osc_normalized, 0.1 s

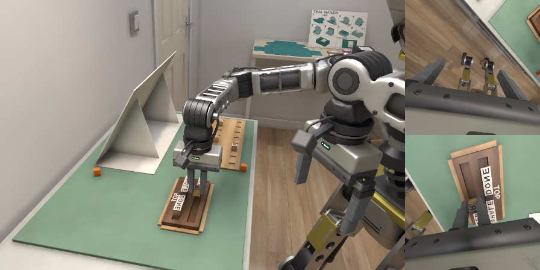R 504 -141 72, 0 0 -100, 87 -50 0, 17. L 381 135 237, 0 0 -100, 0 -100 0, 110. Base. Camera 703 431 570, -30 -82 -49, -95 32 3

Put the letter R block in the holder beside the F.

[0.000, 0.000, -0.031, 0.000, 0.000, 0.000, 1.00, 0.000, 0.000, 0.000, 0.000, 0.000, 0.000, -1.00, 0.000, 0.000, 0.000]
